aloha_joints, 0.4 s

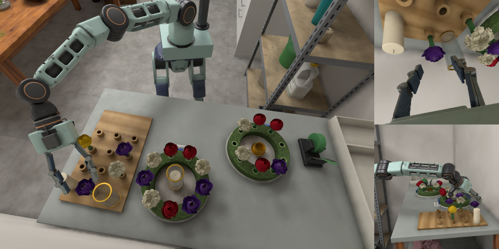R joints 56 75 55 33 -13 56 -61, 735 -413 134, 69 22 -69, -29 96 0, 72. Torso joints 341. Base. Camera 930 -136 716, -52 12 -85, 16 99 4
[0.985, 1.315, 0.968, 0.582, -0.234, 0.978, -1.058, 0.53, 0.341, 0.000, 0.000, 0.000]

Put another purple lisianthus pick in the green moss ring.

[0.964, 1.374, 0.962, 0.552, -0.232, 0.956, -1.098, 0.53, 0.341, 0.000, 0.000, 0.000]
